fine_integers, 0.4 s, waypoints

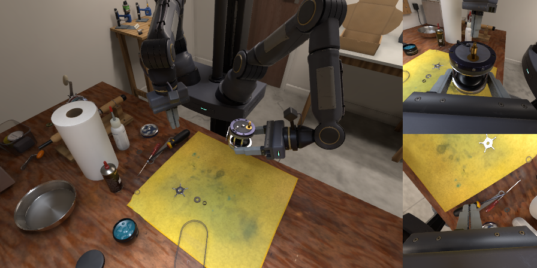R 472 144 135, -2 11 -99, 88 -47 -7, 3. L 416 350 127, 30 -89 -34, -95 -32 0, 70. Base. Camera 863 514 594, -60 -41 -69, -56 83 0
47214,14408,13512,-26101,-15492,-541,313,41570,34977,12681,17352,-12480,12113,6966,0,0,0

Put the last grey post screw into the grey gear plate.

43741,14062,17221,-20812,-16720,-3180,484,41591,35026,12681,17331,-12476,12152,6625,2,0,1
